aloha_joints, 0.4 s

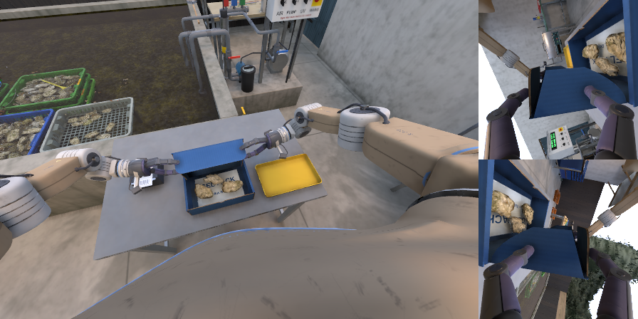R joints 59 23 -92 33 -49 75 -3, 411 -128 205, -12 97 -20, -21 17 96, 87, tips 0 -48 146, 0 56 146. L joints 59 23 -93 33 -49 75 -2, 411 126 207, -13 -97 -19, 22 16 -96, 89, tips 0 51 146, 0 -54 147. Torso joints 665. Base. Camera 83 -18 720, 50 -14 -85, -26 -97 0
[1.025, 0.395, -1.619, 0.570, -0.847, 1.316, -0.036, 0.71, 0.000, 0.051, 0.146, 0.000, -0.054, 0.147, 1.022, 0.400, -1.612, 0.570, -0.860, 1.309, -0.048, 0.69, 0.000, -0.048, 0.146, 0.000, 0.056, 0.146, 0.665, 0.000, 0.000, 0.000]

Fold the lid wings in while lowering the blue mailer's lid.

[0.937, 0.498, -1.512, 0.785, -0.821, 1.134, -0.288, 0.75, 0.000, 0.056, 0.146, 0.000, -0.055, 0.147, 0.932, 0.503, -1.496, 0.785, -0.840, 1.119, -0.300, 0.75, 0.000, -0.057, 0.146, 0.000, 0.054, 0.147, 0.665, 0.000, 0.000, 0.000]
